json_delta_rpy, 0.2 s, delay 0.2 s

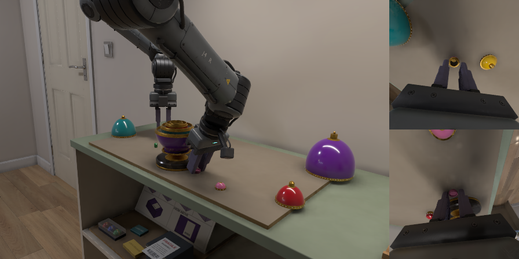R 188 -83 29, -1 44 -90, -100 0 1, 22. L 274 241 61, 0 0 -100, 86 -50 0, 25. Base. Camera -273 -695 335, 57 78 -26, 81 -59 2

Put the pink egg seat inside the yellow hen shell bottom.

{"right": {"position": {"x": 0.0, "y": 0.0, "z": 8.0}, "grip": 0.18}}
